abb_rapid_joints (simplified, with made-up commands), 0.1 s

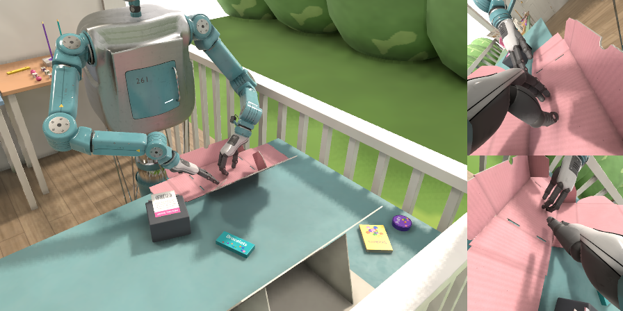R joints 60 31 -83 94 64 -49 -12, 432 -56 788, -3 -10 -99, 28 95 -11, 30, tips 55 104 74, 27 143 97, 4 155 101. L joints 22 35 -35 101 64 -64 -46, 406 142 778, 1 -4 -100, -26 97 -4, 36, tips 15 -21 124, 21 -72 125, 4 -72 125. Torso joints 318. Base. Camera 1408 -536 1628, -69 48 -55, 58 81 -2
T_ROB_R: MoveAbsJ [60.1,31.5,-83.4,94.4,64.0,-49.3,-12.3], v10, fine, tool0;
T_ROB_R: g_MoveTo 30.3;
T_ROB_R: Set_thumb [55.3,103.8,74.3];
T_ROB_R: Set_index [26.7,143.4,96.6];
T_ROB_R: Set_middle [4.2,154.7,100.8];
T_ROB_L: MoveAbsJ [22.1,34.7,-34.6,101.0,64.2,-64.4,-45.9], v10, fine, tool0;
T_ROB_L: g_MoveTo 35.8;
T_ROB_L: Set_thumb [14.9,-21.4,124.1];
T_ROB_L: Set_index [21.2,-72.1,125.2];
T_ROB_L: Set_middle [4.1,-72.3,125.0];
Set_torso [317.9];
Set_base [0.0,0.0,0.0];

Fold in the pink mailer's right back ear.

T_ROB_R: MoveAbsJ [61.8,37.4,-82.7,99.9,68.3,-51.5,-16.4], v300, fine, tool0;
T_ROB_R: g_MoveTo 29.8;
T_ROB_R: Set_thumb [54.5,103.7,74.4];
T_ROB_R: Set_index [27.2,143.8,96.1];
T_ROB_R: Set_middle [3.4,154.6,99.9];
T_ROB_L: MoveAbsJ [21.5,34.5,-34.6,99.8,65.0,-63.4,-47.6], v50, fine, tool0;
T_ROB_L: g_MoveTo 36.5;
T_ROB_L: Set_thumb [14.5,-21.2,124.6];
T_ROB_L: Set_index [21.2,-72.4,125.2];
T_ROB_L: Set_middle [4.0,-72.6,125.1];
Set_base [0.0,0.1,0.0];
